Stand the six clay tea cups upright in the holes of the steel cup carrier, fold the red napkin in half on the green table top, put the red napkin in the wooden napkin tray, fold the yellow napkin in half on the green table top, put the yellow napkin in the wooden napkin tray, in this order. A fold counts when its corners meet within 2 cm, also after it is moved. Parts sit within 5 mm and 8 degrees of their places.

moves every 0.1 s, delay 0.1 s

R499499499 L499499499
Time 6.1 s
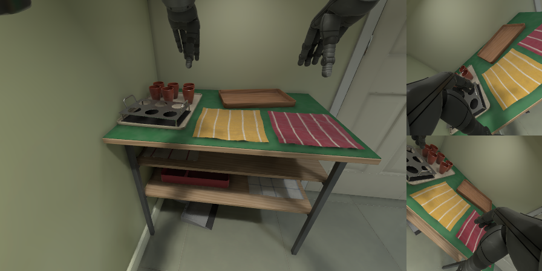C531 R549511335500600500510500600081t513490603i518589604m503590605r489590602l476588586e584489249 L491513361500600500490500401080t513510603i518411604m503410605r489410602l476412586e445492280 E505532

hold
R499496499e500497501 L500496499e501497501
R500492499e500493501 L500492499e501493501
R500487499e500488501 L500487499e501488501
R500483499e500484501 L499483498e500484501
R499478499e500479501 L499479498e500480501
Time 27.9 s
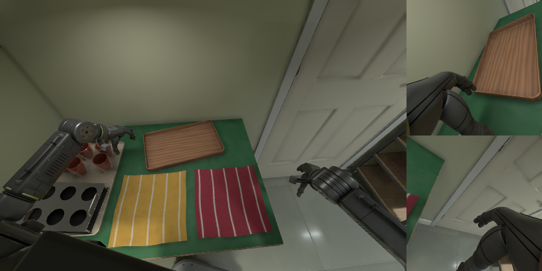C549 R582639318500600500538500592081t513489603i520589604m505590605r491533556l482533550e610593230 L415636354501600500453501412069t513501605i520420605m505420605r492466556l482468550e388593261 E514550

L442502478500504501500
L450501481500503501500
L461501486500503501500
L473500490
L485500494
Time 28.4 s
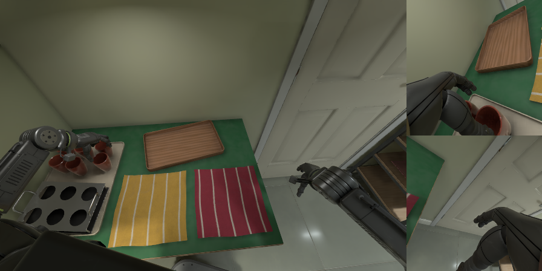C549 R582639318500600500538500592081t513489603i520589604m505590605r491533556l482533550e611593230 L396637347500600501449501414069t513501605i520420605m505420605r492466556l482468550e384589254 E514550

L493499496
hold
hold
hold
L500506499
L500513499
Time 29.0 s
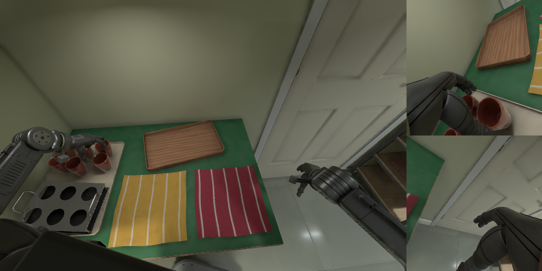C549 R582639318500600500538500592081t513489603i520589604m505590605r491533556l482533550e610593230 L394637347500600500449500414069t513501605i520420605m505420605r492466556l482468550e384589254 E514550

L500522499499500500500
L500527499
L500527499
L501524499
L501516498
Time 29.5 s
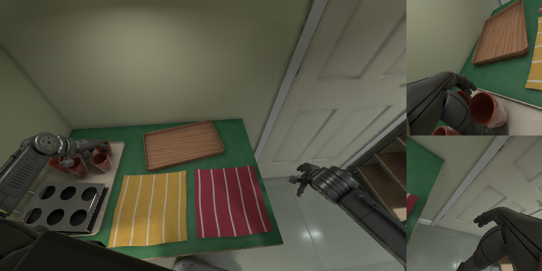C549 R582639318500600500538500592081t513489603i520589604m505590605r491533556l482533550e611593230 L394646346500600499449499414069t513501605i520420605m505420605r492466556l482468550e387593255 E514550

hold
hold
hold
hold
Lt500498500i500503500m500503500
Lt500492500i500508500m500508500
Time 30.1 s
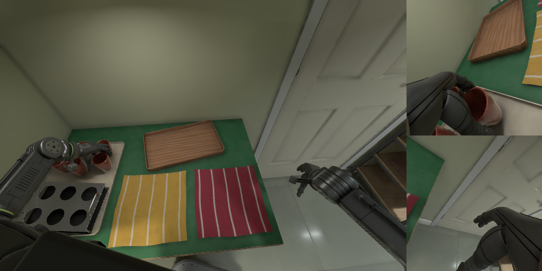C549 R582639318500600500538500592081t513489603i520589604m505590605r491533556l482533550e611593230 L394649346500600499449500414068t513501605i520420605m505420605r492466556l482468550e387593255 E514550

Lt500488500i500512500m500512500
Lt500489500i500511500m500511500
Lt500498500i500501500m500501500
Lt500494500i500502500m500502499r500500498l500499498
Lt500488499i500504500m500504499l501500498
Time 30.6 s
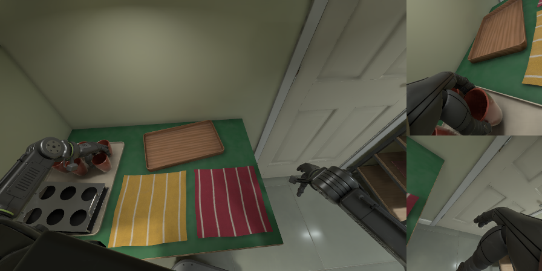C549 R582639318500600500538500592081t513489603i520589604m505590605r491533556l482533550e611593230 L394649346500600499449500414050t513493605i520430605m505430606r492466556l482468550e387593255 E514550

Lr500500497l501500498
L500498499t500488499i499507500m500507499l501500498
L500492499i499508499m500508499r500500498
L500483499t501488499r500500498l500500498
L501469498r500500498l500500498
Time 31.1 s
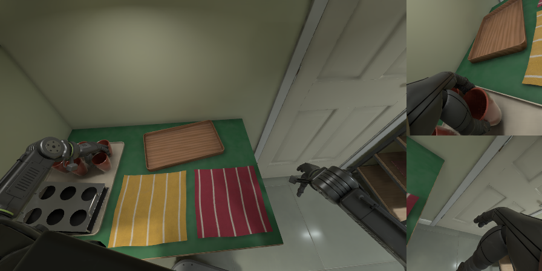C549 R582639318500600500538500592081t513489603i520589604m505590605r491533556l482533550e611593230 L394648346500600499449500414048t513491605i520431606m505430605r492466552l483467547e387593255 E514550

L500459494500498500500
L500461479500492500500i499505500r500500498l500500498
L499470461500485500500
L499482446500480500500
L497491437500477500500r500499498l500499499
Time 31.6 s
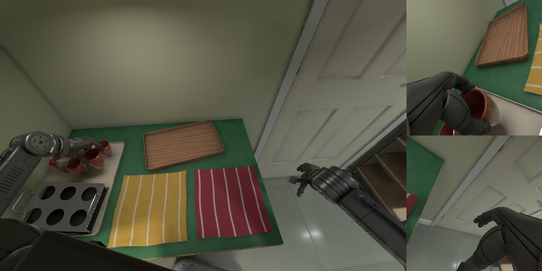C549 R582639318500600500538500592081t513489603i520589604m505590605r491533556l482533550e611593230 L394635339500600500457500410047t513491605i520432605m505431605r492467549l482467544e384590242 E514550

L496497433500475500500
L496500432500474500500
L496501432500474500500
L497501433500474500500
L497501437500476500500r499499499l500499499e550507440
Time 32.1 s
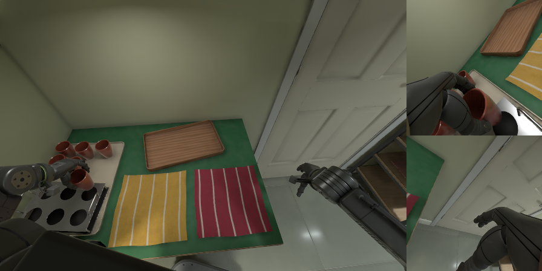C549 R582639318500600500538500592081t513489603i520589604m505590605r491533556l482533550e611593230 L393634317500600500486500401047t513491605i520432605m505431605r492466548l482466544e393593220 E514550

L497501443500478500500e556512451
L498501454499482500500e550511464
L499501467499487500500
L500502480499492500500
hold
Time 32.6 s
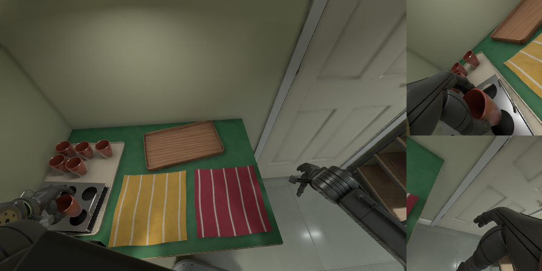C549 R582639319500600500538500592081t513489603i520589604m505590605r491533556l482533550e610593231 L391634296500600501515501401047t513491605i520432605m505431605r491465547l482465543e411596201 E514550

hold
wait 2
L500499499
hold
L500503499
L500510500
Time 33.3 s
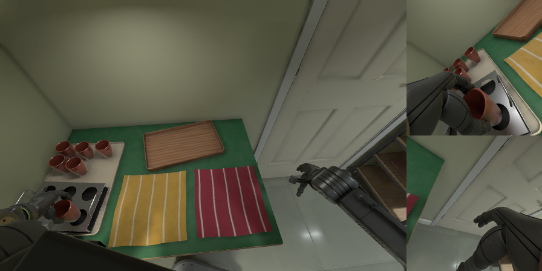C549 R582639319500600500538500592081t513489603i520589604m505590605r491533556l482533550e610593230 L391635293500600500518500402047t513491605i520432605m505431605r491465547l482465543e414596199 E514550

L500519500
L501528500
L501531500
L501529500
L500521500
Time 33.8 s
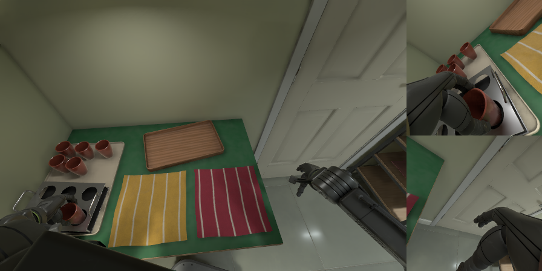C549 R582639319500600500538500592081t513489603i520589604m505590605r491533556l482533550e610593230 L392645294500600500518500402047t513491605i520432605m505431605r491465547l482465543e417599200 E514550

hold
hold
hold
hold
Lt500490499i500504499m500505499r500499500
Lt500497500i500501500m500502500
